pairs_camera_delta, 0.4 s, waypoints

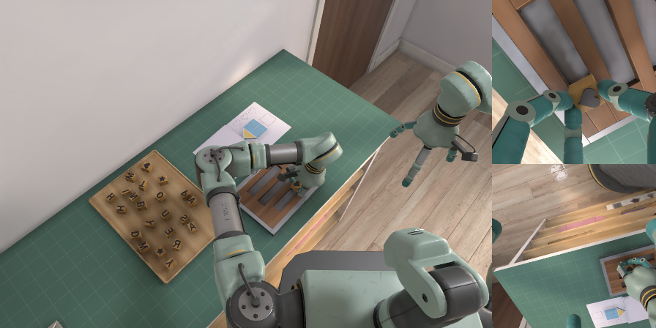R 416 -17 894, -1 54 84, -100 -2 0, 142, tips 0 -82 147, 71 41 147, -71 41 147. L 172 72 1144, -11 46 88, -73 -64 25, 18, tips 0 34 147, 7 -5 146, -7 -5 147. Base. Camera 1046, 1 -54 -84

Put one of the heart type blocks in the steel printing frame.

R: position x=+0 y=+0 z=+0 rotation rx=+0.1 ry=+0.0 rz=+0.0 | L: position x=+0 y=+6 z=+8 rotation rx=-1.2 ry=+1.3 rz=-0.7 grip=-15 thumb thumb_x=+0 thumb_y=-10 thumb_z=-3 index index_x=-4 index_y=+6 index_z=-3 middle middle_x=+5 middle_y=+6 middle_z=-3 | base forward=+0 left=+0 turn_left=+0.0
